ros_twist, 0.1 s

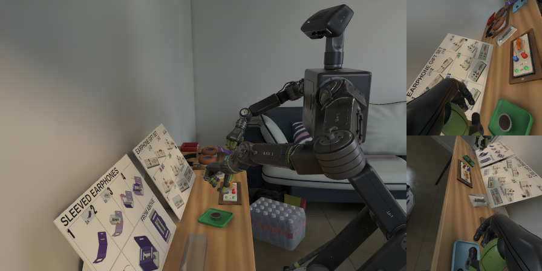R 396 -382 51, 12 3 -99, 39 92 8, 5, tips 18 33 106, 18 61 108, 7 43 74, -10 40 66, -22 39 59. L 436 220 110, 34 0 -94, -62 76 -22, 7, tips 18 -31 107, 18 -63 108, 6 -43 74, -10 -40 66, -21 -40 59. Base. Camera 310 1217 567, 15 -96 -25, -99 -15 -3

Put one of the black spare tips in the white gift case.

right_twist: {linear: {x: 0.006, y: -0.111, z: -0.046}, angular: {x: 0.06, y: 0.22, z: 0.15}}
right_gripper: {position: 0.004}
right_thumb: {thumb_x: 0.000, thumb_y: 0.000, thumb_z: 0.000}
right_index: {index_x: 0.000, index_y: 0.000, index_z: 0.000}
right_middle: {middle_x: 0.000, middle_y: 0.000, middle_z: 0.000}
right_ring: {ring_x: 0.000, ring_y: 0.000, ring_z: 0.000}
right_little: {little_x: 0.000, little_y: 0.000, little_z: 0.000}
left_twist: {linear: {x: 0.000, y: 0.000, z: 0.000}, angular: {x: 0.00, y: 0.00, z: 0.00}}
left_gripper: {position: 0.006}
left_thumb: {thumb_x: 0.000, thumb_y: 0.000, thumb_z: 0.000}
left_index: {index_x: 0.000, index_y: 0.000, index_z: 0.000}
left_middle: {middle_x: 0.000, middle_y: 0.000, middle_z: 0.000}
left_ring: {ring_x: 0.000, ring_y: 0.000, ring_z: 0.000}
left_little: {little_x: 0.000, little_y: 0.000, little_z: 0.000}
cmd_vel: {linear: {x: 0.000, y: 0.000}, angular: {z: 0.00}}
